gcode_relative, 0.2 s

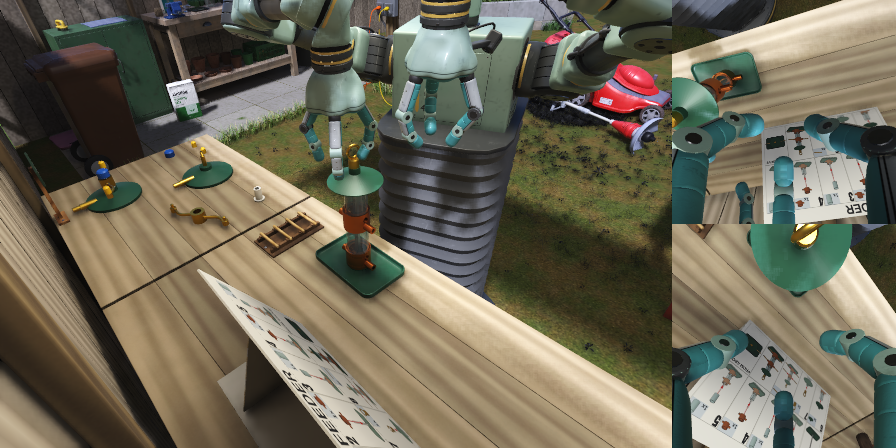R 487 -79 345, -1 0 -100, 8 100 0, 67, tips 0 -42 147, 36 21 147, -36 20 147. L 457 67 400, 0 0 -100, 9 100 0, 39, tips 0 28 146, 24 -14 147, -24 -14 146. Base. Camera 1000 211 663, -68 -41 -61, -47 88 -7

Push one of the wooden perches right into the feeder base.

T1 G91 G1 X41.1 Y9.3 Z-8.0 A0.0 B0.0 C-0.2 S66.8
T2 G91 G1 X-0.5 Y0.0 Z0.2 A0.0 B0.0 C0.0 S39.8
